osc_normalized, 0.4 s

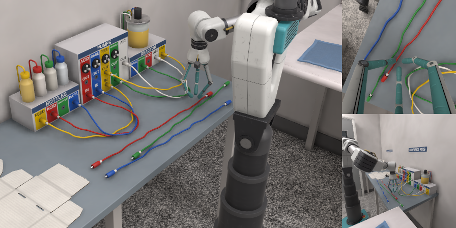R 347 -391 824, 0 0 -100, 99 -15 0, 18, tips 0 -16 198, 13 8 198, -12 7 198. Base. Camera -275 1092 1795, 37 -75 -55, -89 -46 3

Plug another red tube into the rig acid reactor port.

[-0.037, -0.258, -0.144, 0.000, 0.000, 0.000, 0.75, 0.000, 0.001, 0.002, -0.008, -0.006, 0.002, -0.001, -0.002, 0.001, 0.000, 0.000, 0.000]
